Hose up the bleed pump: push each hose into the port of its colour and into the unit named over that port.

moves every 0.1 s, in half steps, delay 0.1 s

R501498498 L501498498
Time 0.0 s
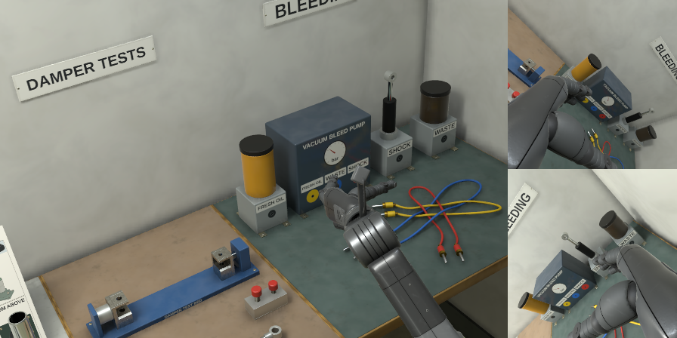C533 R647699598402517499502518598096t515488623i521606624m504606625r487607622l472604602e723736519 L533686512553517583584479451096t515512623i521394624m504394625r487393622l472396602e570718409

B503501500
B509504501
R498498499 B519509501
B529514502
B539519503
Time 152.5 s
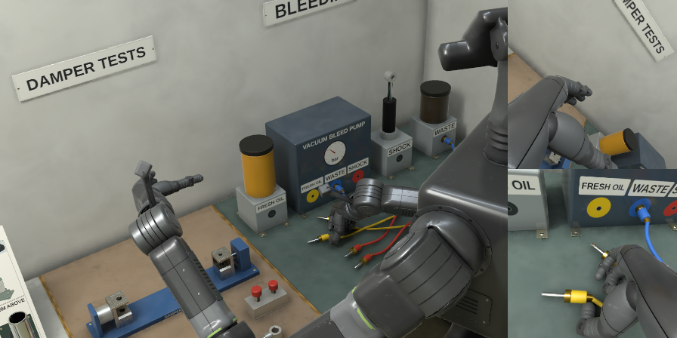C533 R525783593461592491502511599021t517522606i517572607m507543574r490540566l479539560e619736548 L442686529549517585587479454096t515512623i521394624m504394625r487393622l472396602e483718428

hold
hold
hold
hold
hold
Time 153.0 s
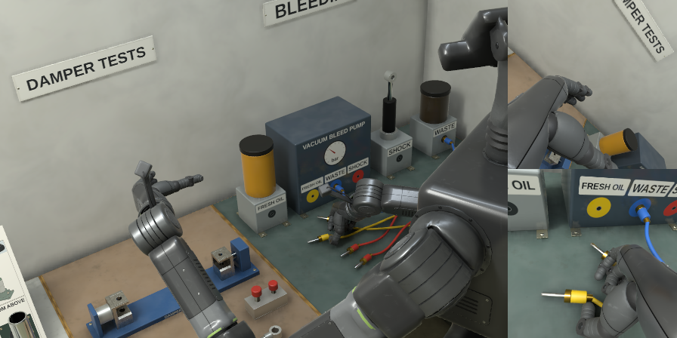C533 R525783593461592491502511599021t517522606i517572607m507543574r490540566l479539560e619736548 L442686529549517585587479454096t515512623i521394624m504394625r487393622l472396602e483718428

hold
Ri500500501
hold
hold
hold
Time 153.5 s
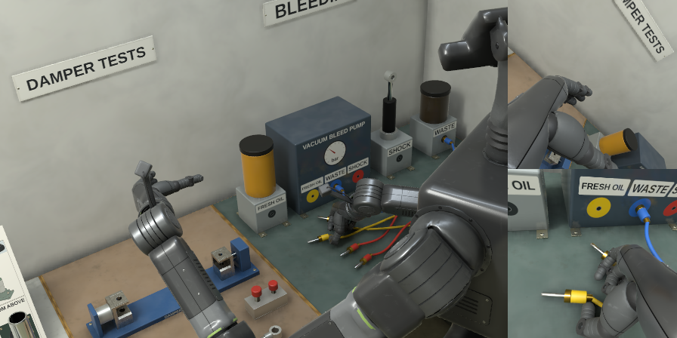C533 R525782593461592491502511599021t517522606i517572608m507543574r490540566l479539560e619736548 L442686529549517585587479454096t515512623i521394624m504394625r487393622l472396602e483718428

hold
hold
hold
hold
hold
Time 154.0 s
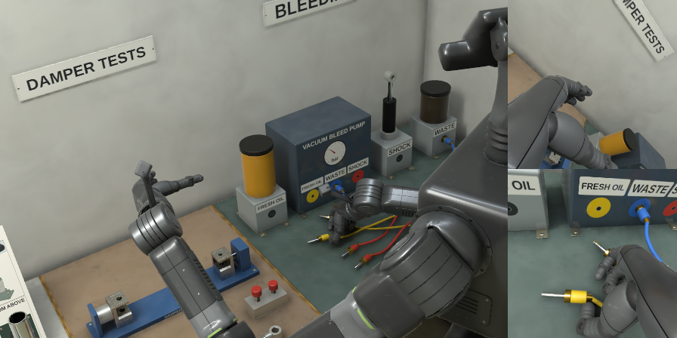C533 R525782593461592491502511599021t517522606i517572608m507543574r490540566l479539560e619736548 L442686529549517585587479454096t515512623i521394624m504394625r487393622l472396602e483718428

Ri500501500
hold
hold
hold
Ri499500500
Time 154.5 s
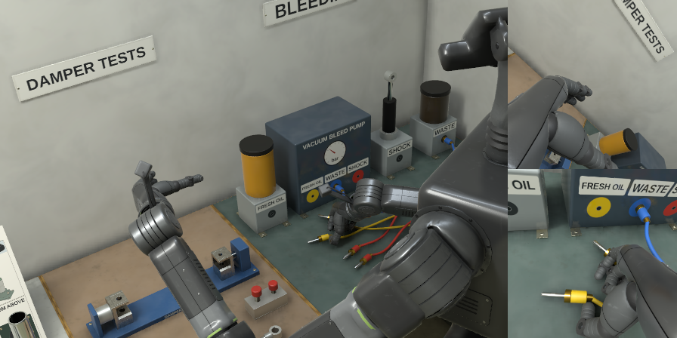C533 R525783593461592491502511599021t517522606i517572608m507543574r490540566l479539560e619736548 L442686529549517585587479454096t515512623i521394624m504394625r487393622l472396602e483718428

hold
hold
hold
R498500496502494502500t500503500i500498500
R497500494502488502500t500503499i500497499r500500499
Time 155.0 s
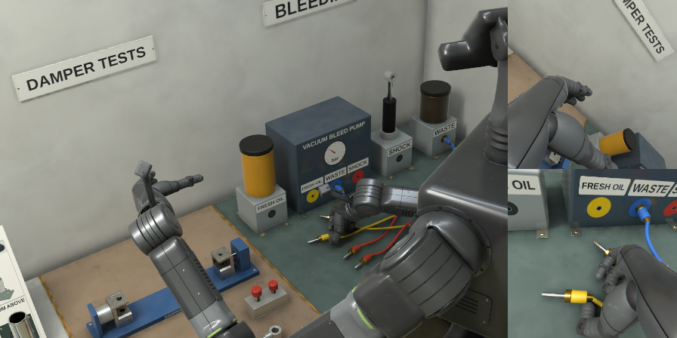C533 R525783593461592491502511599021t517522606i517572607m507543574r490540566l479539560e619736548 L442686529549517585587479454096t515512623i521394624m504394625r487393622l472396602e483718428

R493500491503480504500t501513496i502488495m500500497r500500498l500501498
R491500489503476504500t502523491i504479490r500500497l501500497
R489500489503472506500t503526488i504477487m500500497r500500497l501500497
R491500489503472506500t499491503i498508505m500500502r500500502l500500502
R491500491503476506500t500489503i498510505r500500502l500500502
